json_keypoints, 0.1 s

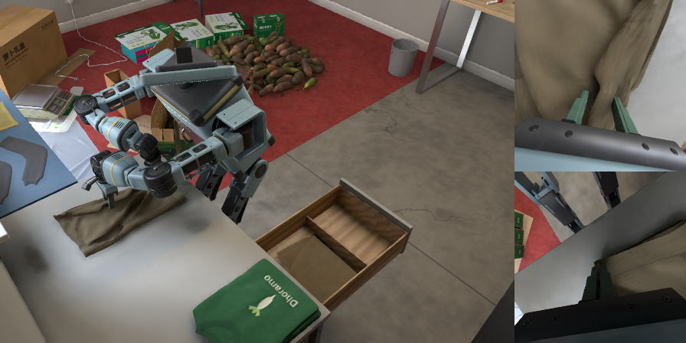R 242 -40 205, -24 1 -97, 32 95 -7, 3. L 489 -61 201, 9 -1 -100, -8 -100 0, 43. Base. Camera 913 1280 1558, -50 -54 -68, -75 66 2
{"right": {"points": [271.7, -41.2, 321.2, 238.7, -51.4, 205.7, 246.0, -29.5, 204.0]}, "left": {"points": [477.3, -59.6, 320.6, 486.1, -92.2, 201.2, 491.2, -29.7, 201.0]}, "base": [0.0, 0.0, 0.000]}

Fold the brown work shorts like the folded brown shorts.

{"right": {"points": [271.8, -41.2, 321.1, 239.2, -49.9, 205.5, 245.5, -31.0, 204.0]}, "left": {"points": [477.3, -59.7, 320.6, 486.2, -90.8, 201.2, 491.1, -31.2, 201.0]}, "base": [0.0, 0.1, 0.000]}
